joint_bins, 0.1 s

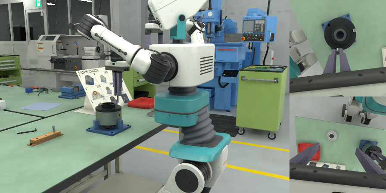R joints 144 55 -101 107 -49 112 -122, 325 -260 1172, 0 0 -100, 0 100 0, 128. L joints 121 12 -108 98 -61 76 157, 396 4 984, 0 -1 -100, 98 -18 0, 12. Torso joints 323. Base. Camera -457 1191 1256, 49 -85 -20, -86 -50 0

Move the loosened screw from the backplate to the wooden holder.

128 128 128 128 128 128 128 255 123 140 131 126 122 136 84 0 128 128 128 128
